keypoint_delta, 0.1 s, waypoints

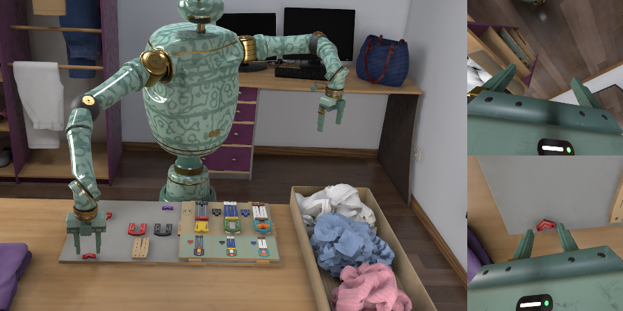R -383 998 1365, -1 100 0, 99 1 16, 47. L 422 803 1984, 0 100 0, 71 0 71, 110. Base. Camera 1042, 2 43 90, 100 -6 0

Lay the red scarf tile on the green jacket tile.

R500501501499499500499500500 L500500500501499501501499501 B500500500
